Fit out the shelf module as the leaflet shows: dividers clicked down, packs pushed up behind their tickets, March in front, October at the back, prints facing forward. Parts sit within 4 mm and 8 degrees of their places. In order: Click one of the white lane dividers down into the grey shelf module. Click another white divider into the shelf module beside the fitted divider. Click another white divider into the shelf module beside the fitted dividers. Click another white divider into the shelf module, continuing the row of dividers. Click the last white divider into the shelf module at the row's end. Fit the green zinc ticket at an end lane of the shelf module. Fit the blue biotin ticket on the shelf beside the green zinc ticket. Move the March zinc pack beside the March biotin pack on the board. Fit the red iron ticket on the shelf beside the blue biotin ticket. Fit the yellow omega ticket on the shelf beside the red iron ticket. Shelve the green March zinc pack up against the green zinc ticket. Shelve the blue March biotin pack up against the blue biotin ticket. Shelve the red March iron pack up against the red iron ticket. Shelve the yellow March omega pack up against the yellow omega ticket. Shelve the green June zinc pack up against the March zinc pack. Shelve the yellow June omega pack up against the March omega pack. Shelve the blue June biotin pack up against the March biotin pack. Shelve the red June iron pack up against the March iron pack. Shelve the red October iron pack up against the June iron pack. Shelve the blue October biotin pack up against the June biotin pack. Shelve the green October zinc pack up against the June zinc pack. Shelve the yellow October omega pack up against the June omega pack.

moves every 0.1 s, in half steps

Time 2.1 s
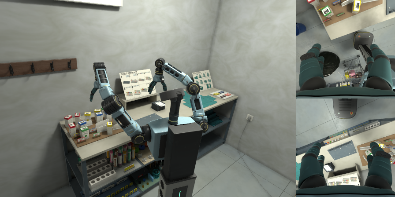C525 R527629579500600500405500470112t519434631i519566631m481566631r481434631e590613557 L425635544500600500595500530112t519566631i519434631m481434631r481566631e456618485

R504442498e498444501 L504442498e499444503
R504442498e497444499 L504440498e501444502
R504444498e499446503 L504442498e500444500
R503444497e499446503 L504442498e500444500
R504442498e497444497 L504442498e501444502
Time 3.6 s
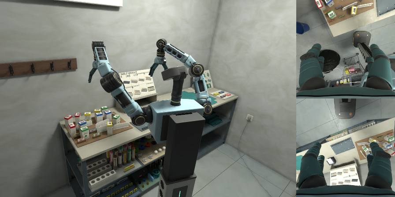C525 R527596579500600500405500470112t519434631i519566631m481566631r481434631e590579558 L425602544500600500595500530112t519566631i519434631m481434631r481566631e455584485

R504480498e503476503 L504478498e497476499
hold
hold
hold
hold
B500500501
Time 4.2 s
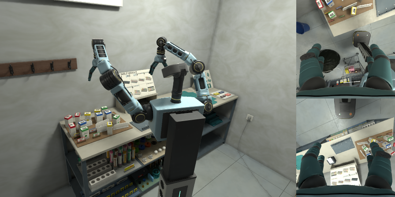C525 R527593579500600500405500470112t519434631i519566631m481566631r481434631e591576558 L425599544500600500595500530112t519566631i519434631m481434631r481566631e455581484

B499499505
B499497510
B498494516
B498492522
B497491529
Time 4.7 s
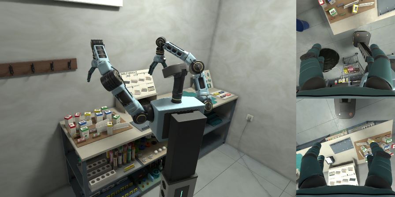C525 R525593577500600500406500466112t519434631i519566631m481566631r481434631e591576560 L425599538500600500594500534112t519566631i519434631m481434631r481566631e458581480

B496489534
B495487540
B495485545
B495484550
B495482555
